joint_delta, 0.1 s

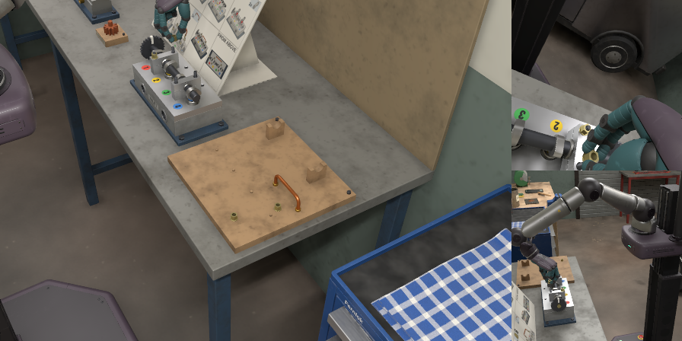R joints -21 66 -17 54 -149 -96 20, 557 166 157, 0 0 -100, -95 30 0, 5, tips 15 37 124, 24 56 125, 5 57 125, -11 43 56, -22 42 51. Torso joints 853. Base. Camera -12 -1066 971, 41 60 -69, 84 -53 3

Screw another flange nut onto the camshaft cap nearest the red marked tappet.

R463547468449483472419495t501509497i498495498m501495498r500500500l500500500 B500500500
